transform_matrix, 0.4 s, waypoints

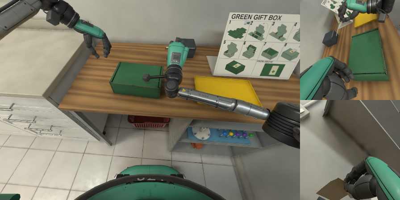R 617 -107 186, 92 -18 -35, 34 -6 94, 0, tips 15 41 124, 21 51 126, 4 54 125, -13 48 121, -28 50 110. L 585 215 172, -6 3 -100, -34 94 5, 19, tips 15 -30 125, 21 -64 126, 4 -64 126, -13 -64 121, -28 -66 109. Base. Head 0 49. Camera 124 0 480, 57 0 -82, 0 -100 0
right matrix: 0.193 0.342 0.920 0.617 0.981 -0.063 -0.183 -0.107 -0.005 0.938 -0.348 0.186; gripper: 0.000; thumb: 0.015 0.041 0.124; index: 0.021 0.051 0.126; middle: 0.004 0.054 0.125; ring: -0.013 0.048 0.121; little: -0.028 0.050 0.110
left matrix: -0.940 -0.336 -0.063 0.585 -0.338 0.941 0.028 0.215 0.050 0.048 -0.998 0.172; gripper: 0.019; thumb: 0.015 -0.030 0.125; index: 0.021 -0.064 0.126; middle: 0.004 -0.064 0.126; ring: -0.013 -0.064 0.121; little: -0.028 -0.066 0.109
base: 0.000 0.000 0.000
head: -0.001 0.850

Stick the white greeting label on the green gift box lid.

right matrix: 0.226 0.333 0.915 0.559 0.974 -0.074 -0.214 -0.005 -0.003 0.940 -0.341 0.185; thumb: 0.015 0.047 0.122; index: 0.021 0.047 0.124; middle: 0.004 0.052 0.124; little: -0.028 0.050 0.109
left matrix: -0.940 -0.337 -0.062 0.584 -0.339 0.941 0.027 0.176 0.049 0.046 -0.998 0.165; thumb: 0.015 -0.030 0.124; little: -0.028 -0.067 0.109
